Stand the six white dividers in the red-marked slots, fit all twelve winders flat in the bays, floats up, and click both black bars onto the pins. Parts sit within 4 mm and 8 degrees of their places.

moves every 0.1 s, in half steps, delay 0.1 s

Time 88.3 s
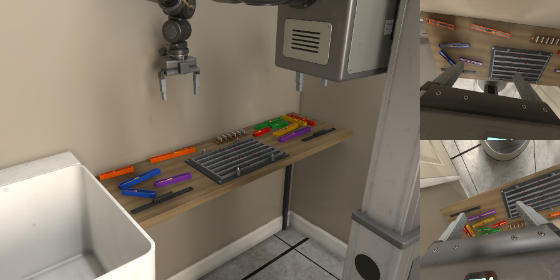C525 R588585548500600500414500449110e643503567 L473587534500600500586500550110e460494479

hold
B500500503
B500500512
B500500525
L497500497 B500500538
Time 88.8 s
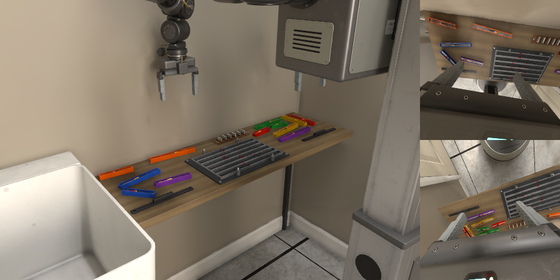C525 R584585548500600500416500446110e638503569 L470587530500600500585500553110e459494475

R495498497 B500500549
R495498497 B500500559
L497500497 B500500566
R498500499 B500500572
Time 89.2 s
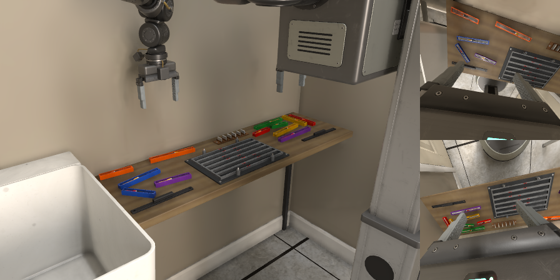C525 R566585546500600500424500435110e621503574 L455587512500600500576500565110e454494459

B500500575
B500500577
L500500498 B500500578
B500500575
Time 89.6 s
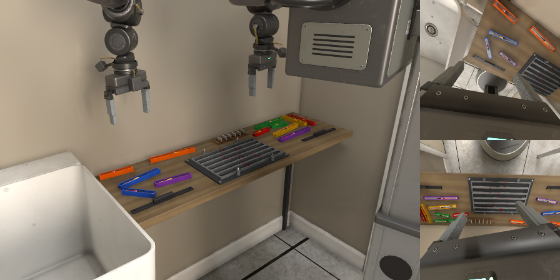C525 R539585538500600500441500419110e586503578 L439587480500600500559500580110e449494429

B500500571
B500500565
B500500557
B500500547
